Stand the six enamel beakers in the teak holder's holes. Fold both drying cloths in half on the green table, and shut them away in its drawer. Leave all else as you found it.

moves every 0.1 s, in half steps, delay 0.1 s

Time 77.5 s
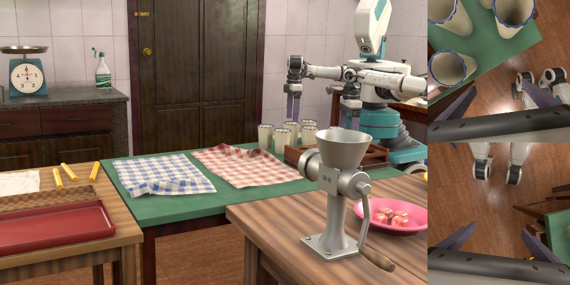C515 R592615757500600500504500400128e609563829 L636620686500600500496500600128e693559637

hold
R500496500 L500496500
R500484500e500484500 L500484500e500484500
R500466500e500466500 L500468500e500466500
R500454500e500454500 L500454500e498458499
R500448500e501452498 L500446500e496460499
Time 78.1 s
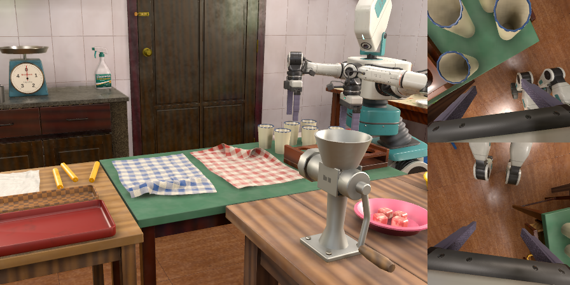C515 R592609757500600500504500400128e609559828 L636615686500600500496500600128e693555637

R500448500e501452498 L500446500e497460500
R500458500e500460500 L500460500e498464499
R500464500e500462500 L500464500e500462500
R500464500e500462500 L499464502e500460500
R500464500e500464500 L500464500e500464500
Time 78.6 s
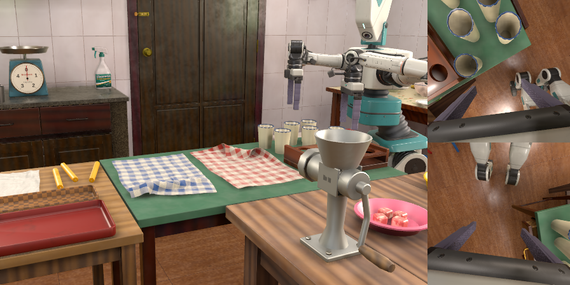C515 R592597757500600500504500400128e609547828 L636602686500600500496500600128e693544637

R500466500e500466500 L500466500e500466500
R500476500e499470502 L500476500e503460500
R500490500 L500490500e502470501
Le503490500
hold
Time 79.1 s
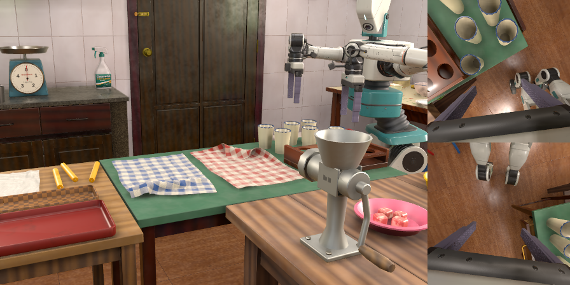C515 R592591757500600500504500400128e609539828 L636596686500600500496500600128e693534637

hold
hold
R499494517500518500460e501480518 L498482499e499490502
R496488535500536500460e502470537 L491466495e499470504
R493482545500544500460 L471458485e494442511
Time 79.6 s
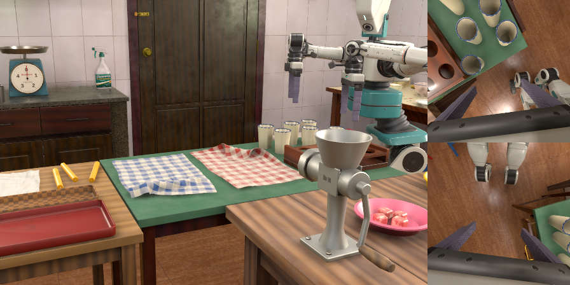C515 R592590759500600500494500400126e609538830 L635593685500600500496500600128e693534637

R494482546500546500460 L451460475
R496482548500548500460 L433466466
R496482550500550500462e509470550 L421470462
R494482551500552500500e512466550 L419474460
R492482552501554498500 L425478462
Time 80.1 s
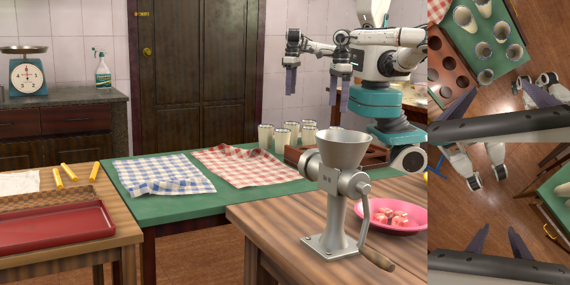C515 R590585773499600500451499413050e610532843 L619584677500600500496500600128e687516642

R495482552500552497500 L442484470
R495482552498552499500 L460490479
R494480551500552500500 L477492487
R494482551501552498500 L486494492
R495482552501552498500 L494498495
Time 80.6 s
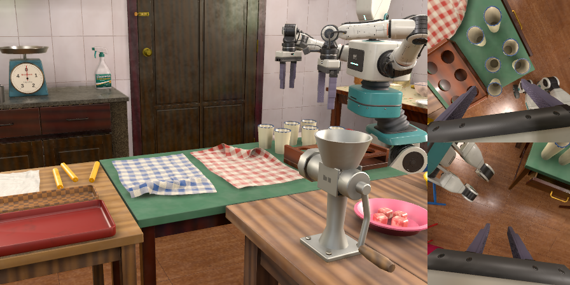C515 R589580787500600499415500448050e613528855 L607580671500600500496500600128e678509647

R495482552502552501500
R494482546502548501500
R495486542500544500500
R497490533500532500500
R498492522501520498500
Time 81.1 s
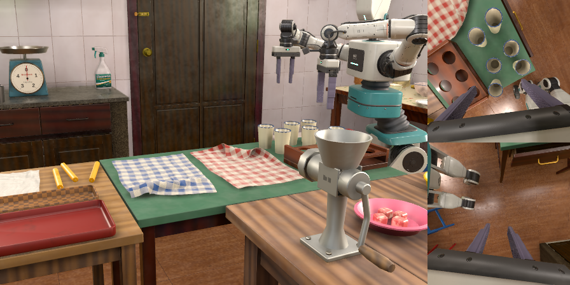C515 R587576799500600500400499490050e618526865 L607580671500600500496500600128e678509647

R498496509501510498500
hold
R500500500
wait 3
L501498496500498500500
L503496490499496502500
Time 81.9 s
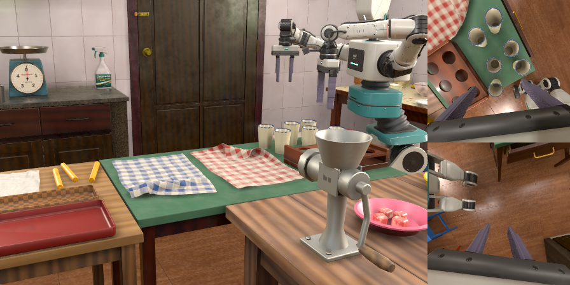C515 R587575801500600500400500497050e619526867 L607580671500600500496500600128e678509647

L503496482500494503500
L507494478500494503500e521506493
L509494472500492503500e523506493
L510492470499490504500e527512491
L511494466501488506500e529516489
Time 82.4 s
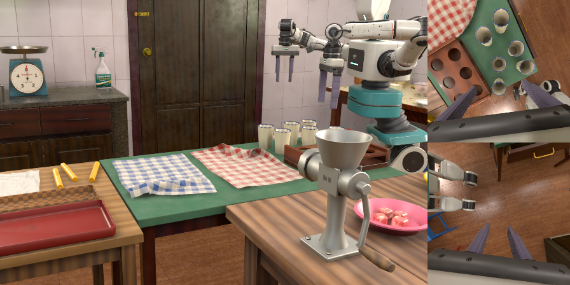C515 R587575801500600500400500497050e619526867 L608579666497600500491500600128e682510645

L514494465502486504500e530520488
L514496465502486504500e530524488
L514500465502488504500e530528488
L515502468504488505500e527532488
L514504473504488505500
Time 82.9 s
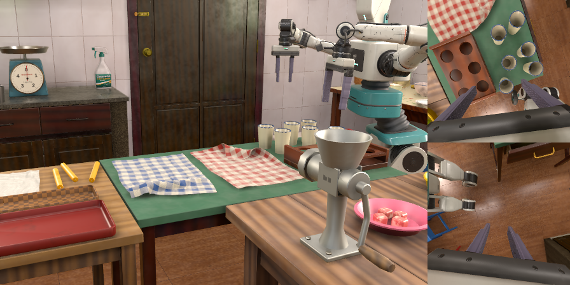C515 R587575801500600500400500497050e619526867 L612578656492600502479497598128e691517642

L511508476505488504500
L508510481505490504500e514544488
L505512486506492505500e510552487
L499514492508492503500e503548490
L494514498506494502500e495548491
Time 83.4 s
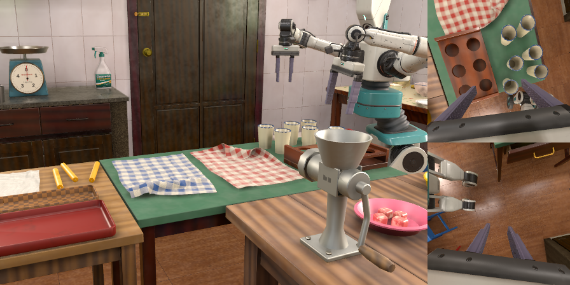C515 R587575801500600500400500497050e619526867 L614580650487599506469490595128e696529638

L489514504503498502500e486548492
L484510511503500502500e482542494
L479508514503500502500e474538495
L475504516502502504500e470534497
L474500518499504504500e467530500
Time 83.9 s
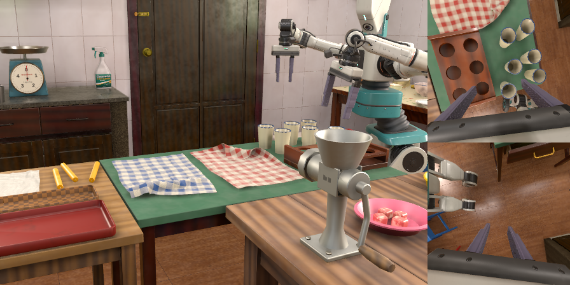C515 R587575801500600500400500497050e619526867 L611583652484598511467485593128e692540636

Re501498498 L471496521498506503500e463524502
L470492522496506502500e459516501
Re502498501 L467484523495506504500e458508503
L470484522493506502500e459504504
Re501498498 L471480518492506504500e464498505
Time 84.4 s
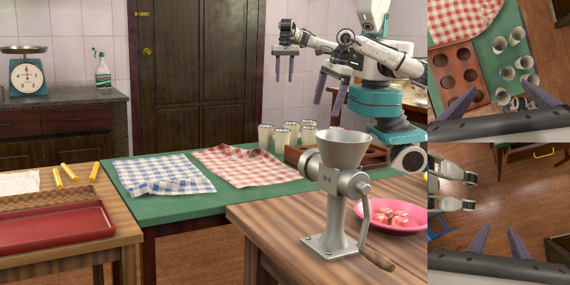C515 R587575801500600500400500496050e619525867 L603581657482598509472486595128e682546637

L472478516492506504500e466494504
L476474514491504505500e468494505
Re500500500 L479476514491504505500e472488506
L481478511492504504500e479486507
L484478508492502504500e477486507
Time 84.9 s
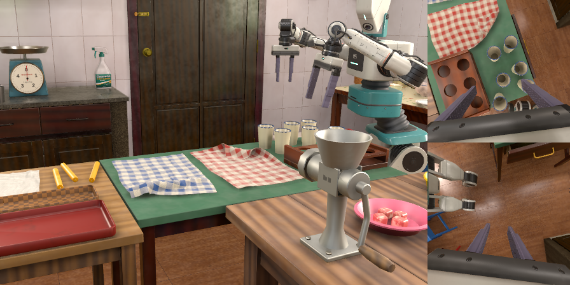C515 R587575801500600500400500497050e619525867 L596575662479598502477494597128e673545638

L487482507493502502500e479488507
L489486507493502502500e486490505
L492488504e493492502
L496492502497502500500
L497496500
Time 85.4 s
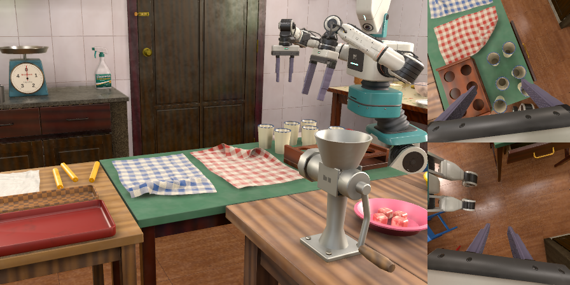C515 R587575801500600500400500497050e619525867 L592571664477597496479499598128e668542640

hold
hold
hold
B501500498
B507500490
B515500478
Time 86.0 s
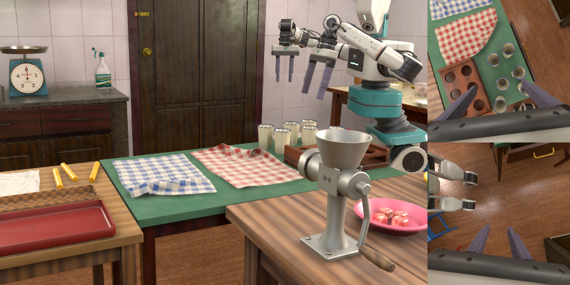C515 R587575802500600500400500497050e619525867 L592570664477597495480500598128e667541640

B524499465
L496500502 B533498453
L498500503 B540498443
R498502503 B544498435
R500500503 L499500502 B547497429
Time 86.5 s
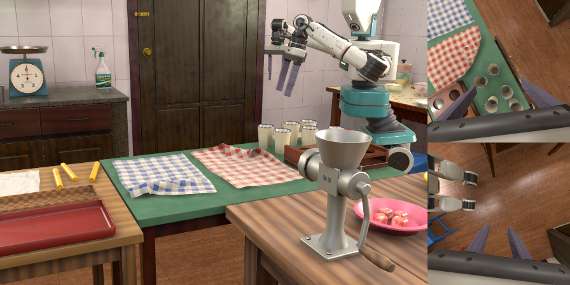C515 R578575818500600500401500511050e619525879 L562570682476597499494500600128e634541647

B550496426
B551496425
B549497427
L500500500 B546497431
B542497438
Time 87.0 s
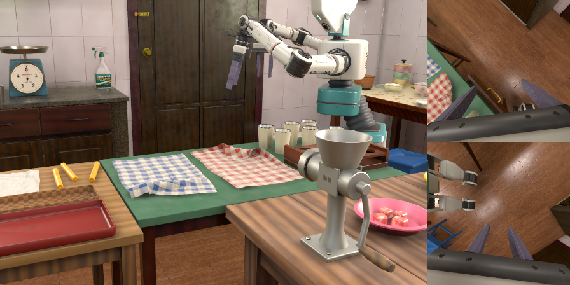C515 R568575854500600500408500538050e624525900 L515570726477597505522500598128e574541673

B537498446
B529499457
L502500497 B521500469
R500500497 L504498495 B512500481
R500500497
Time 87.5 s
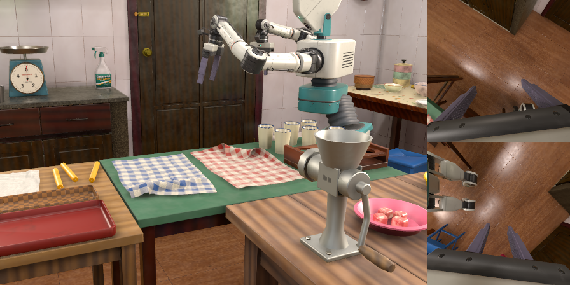C515 R567575878500600500416500555050e631525914 L491570763479597509540500592128e538541700

L501498496
hold
R498500499
hold
hold
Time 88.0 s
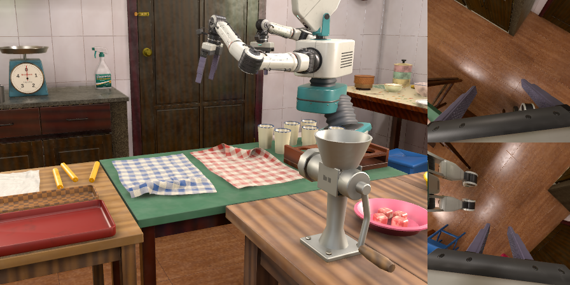C515 R567575879500600500417500556050e631525914 L490570765478597510541500591128e537541701

hold
B502500502
B505500506
B511500511
B517500517
B522500522
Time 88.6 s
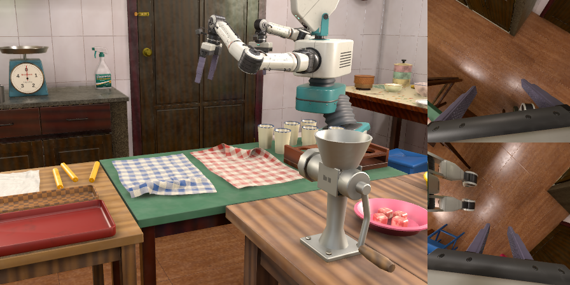C515 R564575879500600500416500555050e627525915 L489570764478597510540500592128e537541701

L498500499 B526501527
R498500499 L500500497 B531501532
B536501537
B541502542
B545502546
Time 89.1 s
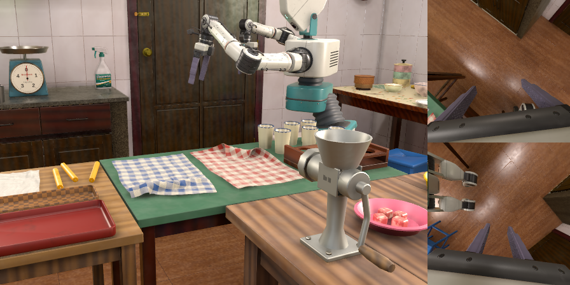C515 R541575878500600500411500545050e600525920 L479570754477597507529500596128e534541698

B549502550
B553502554
B556503558
B559504561
L501502498 B562504564
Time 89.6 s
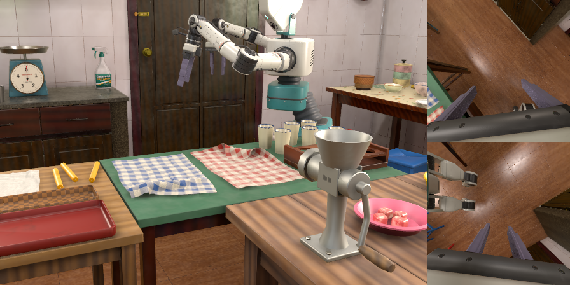C515 R501575869500600500404500527050e551525922 L465570736476597502510500600128e530541691

B565504567
R498500499 B568504569
B569504571
L500500497 B571505573
B572505574
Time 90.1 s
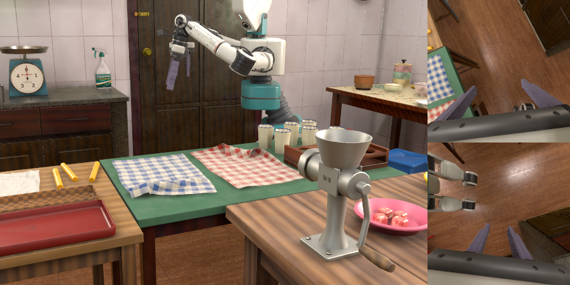C515 R453575846500600500400500501050e488525910 L453570708476597496484500599128e527541681

B573505575
B573505575
B574505576
B573505575
B573505575
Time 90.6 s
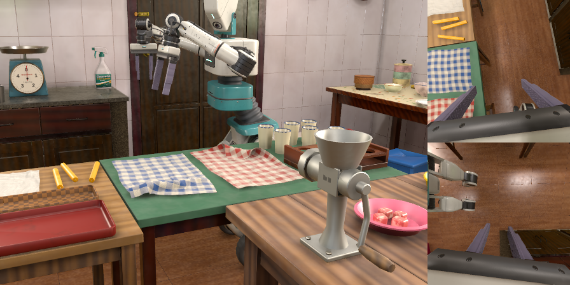C515 R409575807500600500404500472050e424525878 L448570675478597490457500590128e527541670

B572505574
B570505572
B568505570
B566504568
L500500500 B564504566
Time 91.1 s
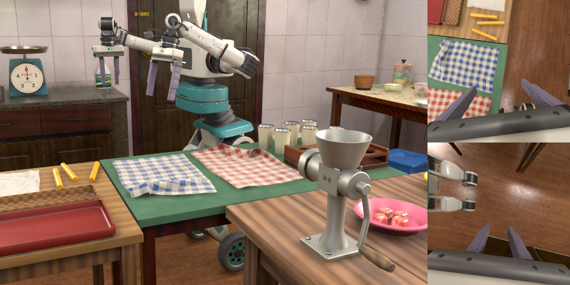C515 R379575758500600500415500447050e373525831 L453570642482597484433500575128e530541660

B562504563
B559503560
B555503557
B551503553
R502500501 L500500500 B547502549
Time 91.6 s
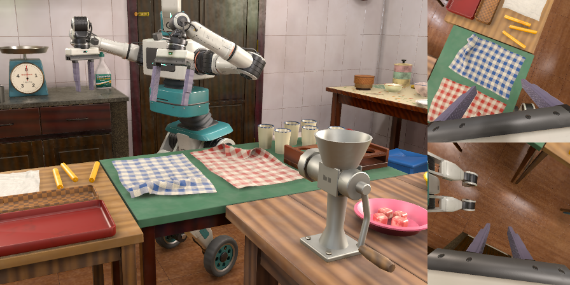C515 R364575712500600500430500428050e342525781 L464570616486597480418500557128e534541652

B543501544
B539501540
B534501535
B530501531
B525501526
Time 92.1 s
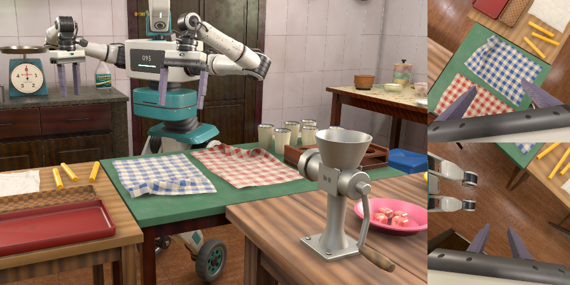C515 R361575678500600500443500418050e327525743 L475570600490597479409500542128e539541647

R499500502 L499500502 B520500520
B514500514
L497498500 B509500509
B504500505
hold
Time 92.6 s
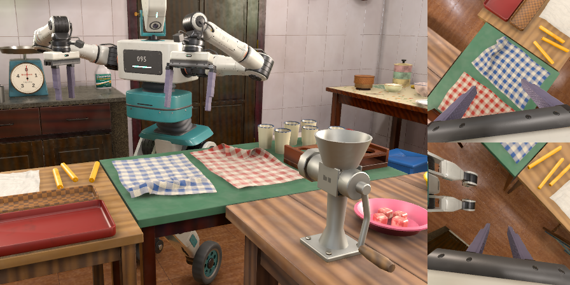C515 R361575664500600500449500414050e323525726 L480570594491597478407500536128e540541645

hold
hold
hold
hold
B501500504
B503500512
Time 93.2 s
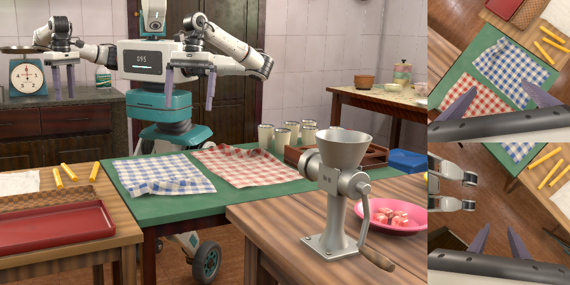C515 R361575664500600500449500414050e323525726 L480570594491597478407500536128e540541645

B505500522
R501500498 B508500532
L503500500 B510500542
R501500498 B512501551
B514501558
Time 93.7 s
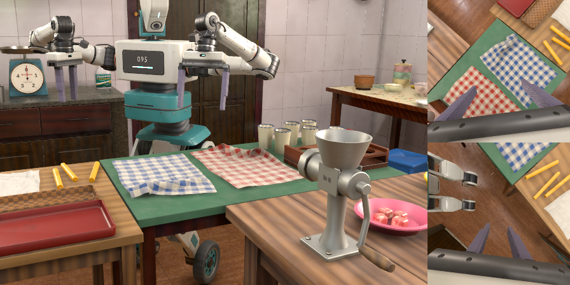C515 R368575653500600500458500409050e324525711 L493570595494597477404500526128e548541652

B516501564
L500500500 B517501569
L502500501 B518501574
R503500500 B518501577
B518502579
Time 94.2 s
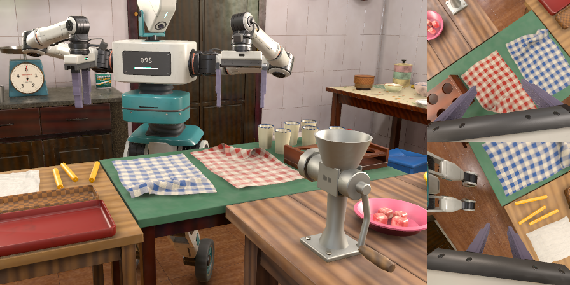C515 R390575629500600500482500402050e333525674 L526570604499597476400500502128e565541673

B519502579
B519501578
B518501576
B517501572
B516501567
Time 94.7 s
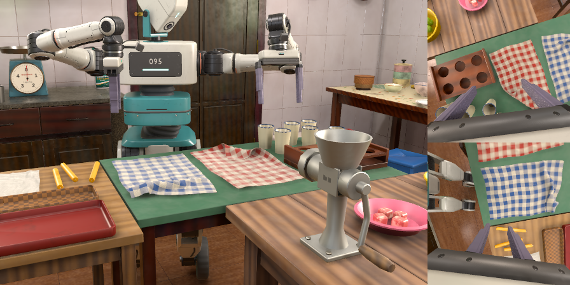C515 R423575608500600500512500401050e355525634 L560570625506597477404500472128e577541702

B515501561
B513501554
B511500547
R497500500 L498500499 B509500538
B507500528
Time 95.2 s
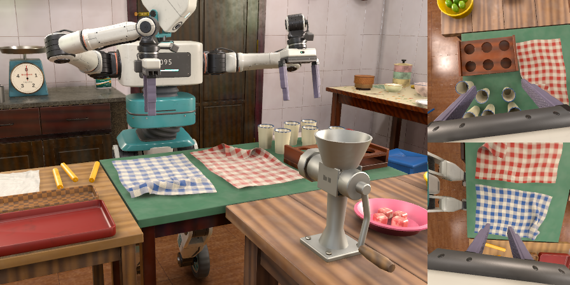C515 R452575600499600500533500406050e379525610 L581570647511597479413500451128e581541726

B504500518
L498500499 B502500508
R497500500
R498500499
hold
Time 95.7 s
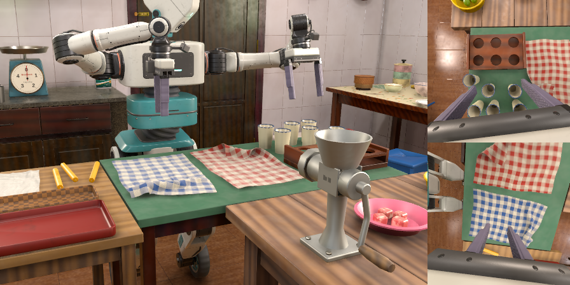C515 R459575599500600500539500408050e386525605 L586570653513597480416500446128e581541732

hold
L507512518497492498460
L515524537496482495460
L523532556495472494460
L528540565493468492467
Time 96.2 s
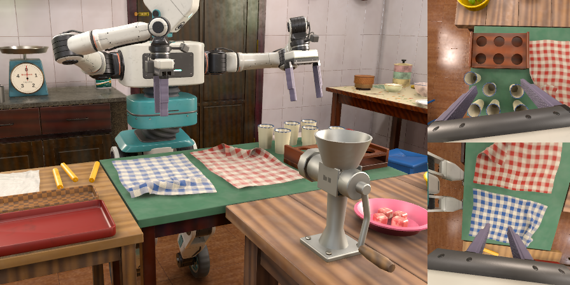C515 R459575599500600500539500408050e386525605 L587572657516597479420501441114e580542737

L530542569493466489500
L529542570493466489500
L529544570493466489500
L529544570492466491500
L529542570492464491500
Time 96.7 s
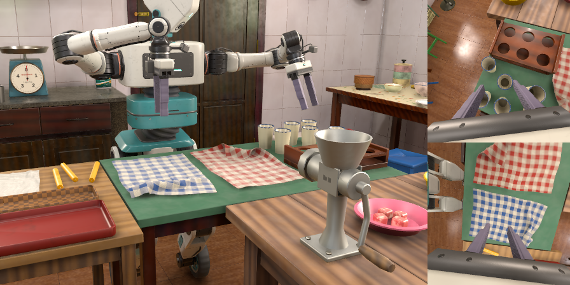C515 R459575599500600500539500408050e386525605 L595584675532593480443502418081e573543760

L527540569495466491500
L523534558496472492500e468500548
L516526545496478495500
L511516529497486498500
L508510516498492499500
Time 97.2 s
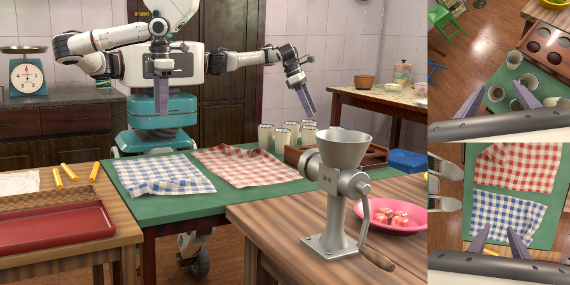C515 R459575599500600500539500408050e386525605 L601594692544589486468500405081e563542776

hold
L500502503
hold
hold
L500514500
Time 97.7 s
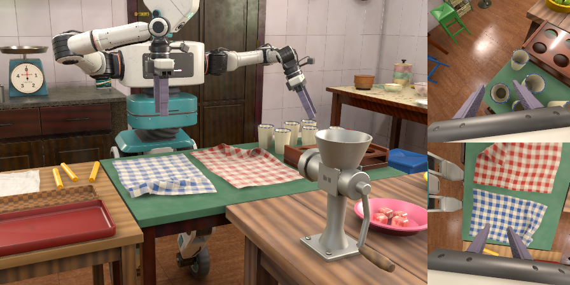C515 R459575599500600500539500408050e386525605 L602595694545588487472500404081e562541777

L500528500
L500538500
L500542500
L500538500
L500528500
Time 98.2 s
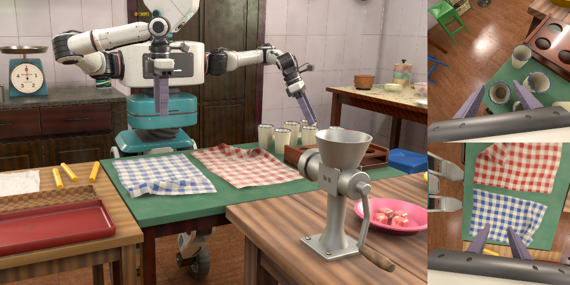C515 R459575599500600500539500408050e386525605 L602603694545589487472500404081e562541778

L500518500
L500512500
L500506500
hold
hold
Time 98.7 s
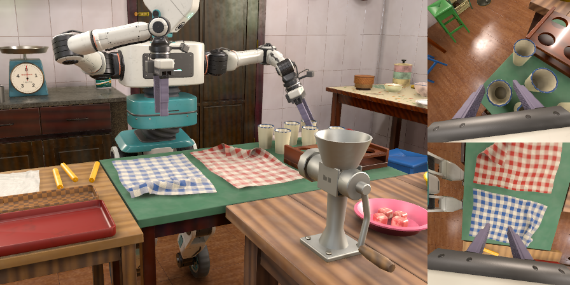C515 R459575599500600500539500408050e386525605 L602608694545589487471500404081e562540777

L500500500500500500469
hold
hold
hold
hold
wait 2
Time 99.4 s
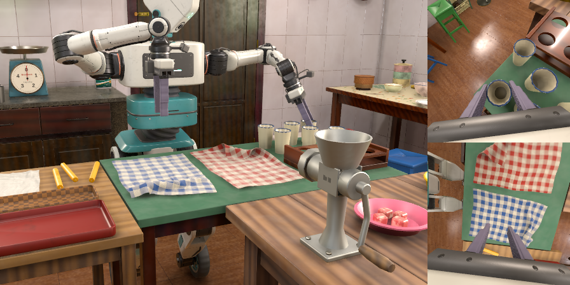C515 R459575599500600500539500408050e386525605 L602608694545588487471500404062e562540777

hold
L500476500
L500450500
L500422500
L501404498e506512495
L503396492
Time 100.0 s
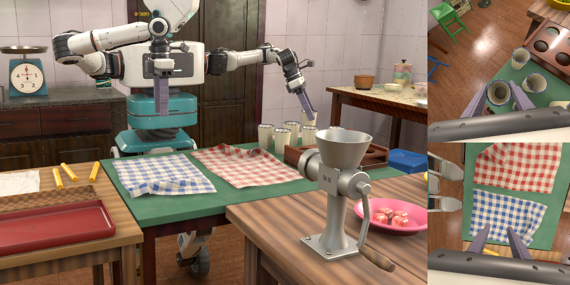C515 R459575599500600500539500408050e386525605 L602595694545588487471500404062e561540778

L509404479501502498500
L523438444501508498500
L537474413500512500500
L544498398500512500500
L545504393500512497500
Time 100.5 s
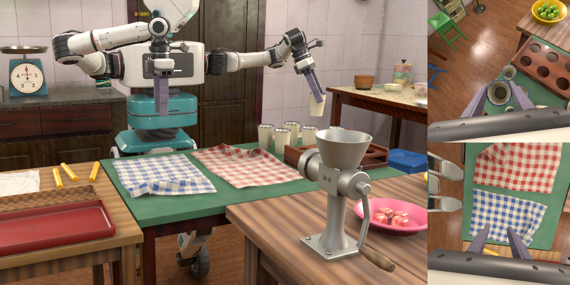C515 R459575599500600500539500408050e386525605 L608578680543589484465500406062e571542764

L545504393498514496500
L545506393497514498500
L545506393498514499500e520504409
Re500494500 L545506393500514497500e512500406
L545506393498514496500e508500405
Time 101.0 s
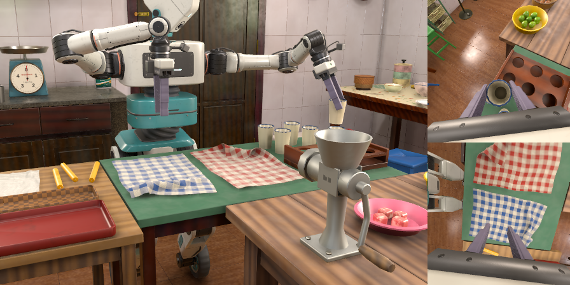C515 R459575599500600500539500408050e386525605 L620579651540589479454500411062e580545738

L547506394498514496500
L547504394498512499500
L543504399498512499500
L535504419498510496500
L528502441498508496500
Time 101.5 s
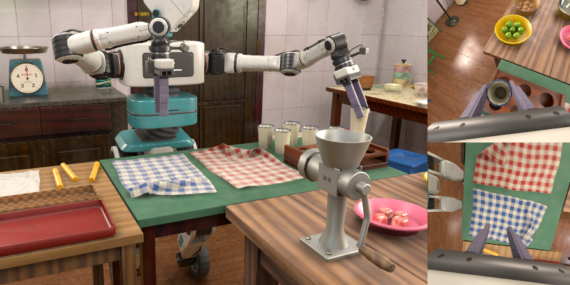C515 R459575599500600500539500408050e386524605 L631581624537589474443499418062e579545709

L521500463
L513500480500502497500
L507500491
L504498495
L502498497
